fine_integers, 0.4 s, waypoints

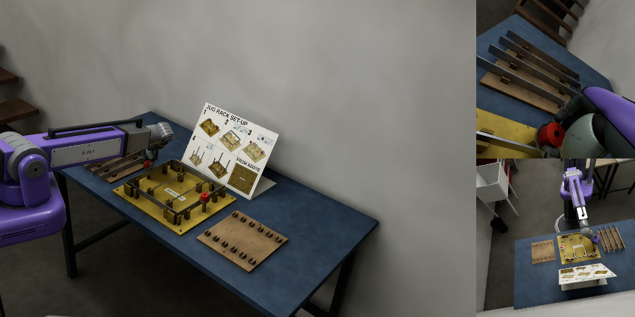R 553 310 75, 0 0 -100, -7 100 0, 24, tips 14 28 122, 21 68 123, 4 66 123, -12 61 119, -27 63 108. Base. Camera -5 -1280 1105, 46 73 -50, 87 -49 9
55298,31028,7476,1023,-31379,25,2376,1414,2841,12190,2084,6803,12275,388,6632,12290,-1248,6137,11941,-2716,6347,10758,0,0,0

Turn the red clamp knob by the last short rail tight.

55280,31103,7441,-2671,-31271,29,873,1914,5291,11190,2047,5562,11986,388,5731,11990,-1253,6290,11945,-2710,6438,10759,-3,-4,0
